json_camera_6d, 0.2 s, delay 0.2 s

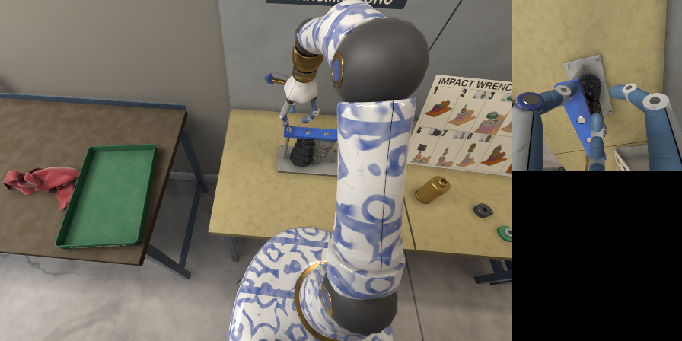R 121 -165 767, -1 52 86, 76 -56 35, 48, tips 0 -38 148, 26 14 146, -25 15 146. Base. Camera 1453, 0 -51 -86
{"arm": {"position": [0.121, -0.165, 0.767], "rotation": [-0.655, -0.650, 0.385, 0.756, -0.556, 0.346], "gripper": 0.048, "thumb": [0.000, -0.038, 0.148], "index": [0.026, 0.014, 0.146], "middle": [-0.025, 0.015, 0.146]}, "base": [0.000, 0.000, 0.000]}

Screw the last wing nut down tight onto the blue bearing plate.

{"arm": {"position": [0.142, -0.158, 0.764], "rotation": [-0.412, -0.782, 0.468, 0.911, -0.355, 0.209], "gripper": 0.033, "thumb": [0.000, -0.003, 0.134], "index": [0.026, 0.015, 0.146], "middle": [-0.025, 0.015, 0.146]}, "base": [0.000, 0.000, 0.000]}
